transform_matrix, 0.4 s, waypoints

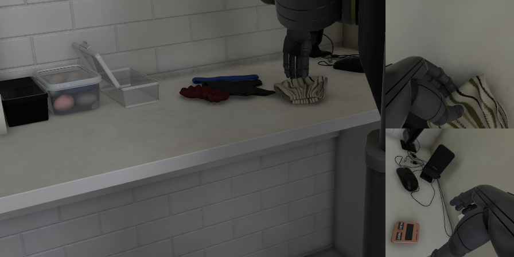R 571 51 249, 0 0 -100, 100 0 0, 81, tips 13 -10 103, 18 89 104, 3 90 105, -11 90 102, -24 88 86. L 538 288 43, -52 -11 -85, -83 -19 53, 21, tips 13 -23 104, 18 -56 105, 3 -56 105, -11 -57 102, -23 -58 92. Camera -746 91 374, 88 34 -33, 33 -94 -6
right matrix: -0.001 1.000 -0.003 0.571 1.000 0.001 -0.002 0.051 -0.002 -0.003 -1.000 0.249; gripper: 0.081; thumb: 0.013 -0.010 0.103; index: 0.018 0.089 0.104; middle: 0.003 0.090 0.105; ring: -0.011 0.090 0.102; little: -0.024 0.088 0.086
left matrix: 0.217 -0.827 -0.519 0.538 -0.976 -0.185 -0.113 0.288 -0.003 0.531 -0.847 0.043; gripper: 0.021; thumb: 0.013 -0.023 0.104; index: 0.018 -0.056 0.105; middle: 0.003 -0.056 0.105; ring: -0.011 -0.057 0.102; little: -0.023 -0.058 0.092

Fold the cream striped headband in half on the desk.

right matrix: -0.001 1.000 -0.001 0.570 1.000 0.001 -0.001 0.051 -0.001 -0.001 -1.000 0.250
left matrix: 0.221 -0.953 -0.208 0.495 -0.975 -0.218 -0.037 0.302 -0.010 0.211 -0.977 0.114; gripper: 0.033; thumb: 0.013 -0.015 0.104; index: 0.018 -0.064 0.105; middle: 0.003 -0.064 0.105; ring: -0.011 -0.064 0.102; little: -0.023 -0.065 0.092
